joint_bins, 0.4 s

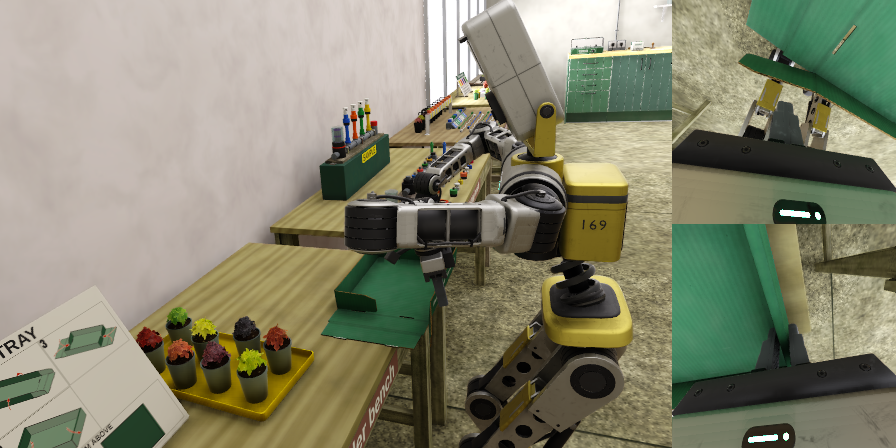R joints 95 70 -113 131 -101 74 -113, 317 -254 830, 1 2 -100, -8 -100 -2, 14. L joints 102 36 -109 137 100 -74 109, 224 108 879, -21 1 -98, 20 -98 -6, 0. Torso joints 360. Base. Camera 78 1131 1454, 33 -88 -35, -94 -32 -9

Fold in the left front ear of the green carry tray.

125 127 126 127 124 125 129 20 104 123 100 128 88 145 132 0 133 128 128 128
